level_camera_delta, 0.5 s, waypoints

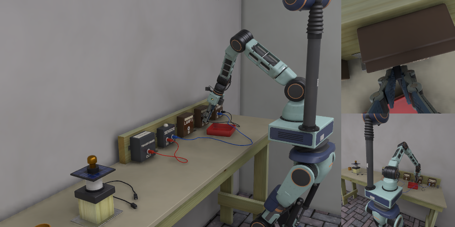R 199 638 2262, -35 91 23, 55 0 83, 13. Base. Camera 704, -1 26 97, 100 3 0

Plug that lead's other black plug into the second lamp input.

R501500500501499501527 B500500500
